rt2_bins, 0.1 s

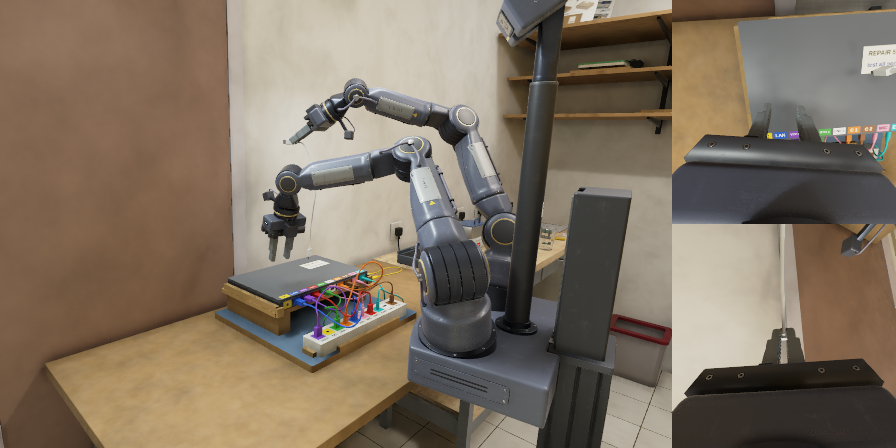R 635 -17 522, 77 25 -59, -30 95 0, 9. L 578 120 208, 25 -8 -97, -31 -95 0, 36. Base. Camera -185 984 543, 54 -81 -21, -83 -56 2

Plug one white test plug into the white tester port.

0 128 128 128 128 128 128 255 128 128 128 128 128 128 172 128 128 128
